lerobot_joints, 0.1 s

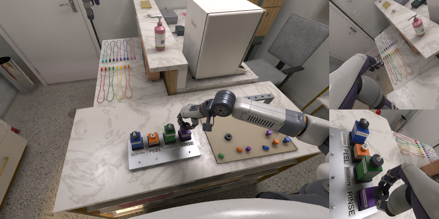R joints 39 61 -59 117 62 -49 0, 463 -191 121, 1 0 -100, 64 77 0, 26, tips 15 25 124, 24 66 125, 6 66 126, -10 42 56, -22 42 51. L joints 106 20 -65 78 66 -102 51, 620 81 560, 0 0 -100, -100 0 0, 96, tips 15 12 123, 21 -106 124, 4 -106 125, -13 -107 122, -28 -104 102. Torso joints 801. Base. Camera 125 -16 687, 62 -13 -77, -20 -98 0
{"right_j1.pos": 38.6, "right_j2.pos": 61.0, "right_j3.pos": -59.3, "right_j4.pos": 117.0, "right_j5.pos": 61.9, "right_j6.pos": -49.1, "right_j7.pos": 0.3, "right_grip.pos": 27, "right_thumb_x.pos": 14.8, "right_thumb_y.pos": 25.4, "right_thumb_z.pos": 124.5, "right_index_x.pos": 24.3, "right_index_y.pos": 65.8, "right_index_z.pos": 125.1, "right_middle_x.pos": 5.8, "right_middle_y.pos": 66.2, "right_middle_z.pos": 125.7, "right_ring_x.pos": -9.8, "right_ring_y.pos": 42.3, "right_ring_z.pos": 56.0, "right_little_x.pos": -22.0, "right_little_y.pos": 42.1, "right_little_z.pos": 50.6, "left_j1.pos": 105.9, "left_j2.pos": 20.5, "left_j3.pos": -64.6, "left_j4.pos": 78.0, "left_j5.pos": 66.5, "left_j6.pos": -102.1, "left_j7.pos": 50.6, "left_grip.pos": 100, "left_thumb_x.pos": 15.1, "left_thumb_y.pos": 12.0, "left_thumb_z.pos": 123.1, "left_index_x.pos": 21.1, "left_index_y.pos": -105.7, "left_index_z.pos": 124.2, "left_middle_x.pos": 4.0, "left_middle_y.pos": -106.2, "left_middle_z.pos": 125.3, "left_ring_x.pos": -12.5, "left_ring_y.pos": -106.9, "left_ring_z.pos": 121.5, "left_little_x.pos": -28.1, "left_little_y.pos": -104.4, "left_little_z.pos": 102.2, "t1.pos": 801.3, "forward.pos": 0.0, "left.pos": 0.0, "turn_left.pos": 0.0}

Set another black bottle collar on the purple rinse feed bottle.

{"right_j1.pos": 37.9, "right_j2.pos": 60.6, "right_j3.pos": -59.7, "right_j4.pos": 116.3, "right_j5.pos": 61.2, "right_j6.pos": -48.2, "right_j7.pos": 0.0, "right_grip.pos": 12, "right_thumb_x.pos": 15.9, "right_thumb_y.pos": 43.3, "right_thumb_z.pos": 119.5, "right_index_x.pos": 22.9, "right_index_y.pos": 57.2, "right_index_z.pos": 122.5, "right_middle_x.pos": 5.6, "right_middle_y.pos": 56.6, "right_middle_z.pos": 122.4, "right_ring_x.pos": -9.9, "right_ring_y.pos": 41.7, "right_ring_z.pos": 56.6, "right_little_x.pos": -21.7, "right_little_y.pos": 42.1, "right_little_z.pos": 50.5, "left_j1.pos": 105.9, "left_j2.pos": 20.5, "left_j3.pos": -64.6, "left_j4.pos": 78.0, "left_j5.pos": 66.5, "left_j6.pos": -102.1, "left_j7.pos": 50.6, "left_grip.pos": 100, "left_thumb_x.pos": 15.1, "left_thumb_y.pos": 12.0, "left_thumb_z.pos": 123.1, "left_index_x.pos": 21.1, "left_index_y.pos": -105.7, "left_index_z.pos": 124.2, "left_middle_x.pos": 4.0, "left_middle_y.pos": -106.2, "left_middle_z.pos": 125.3, "left_ring_x.pos": -12.5, "left_ring_y.pos": -106.9, "left_ring_z.pos": 121.5, "left_little_x.pos": -28.1, "left_little_y.pos": -104.4, "left_little_z.pos": 102.2, "t1.pos": 801.3, "forward.pos": 0.0, "left.pos": -0.1, "turn_left.pos": 0.0}
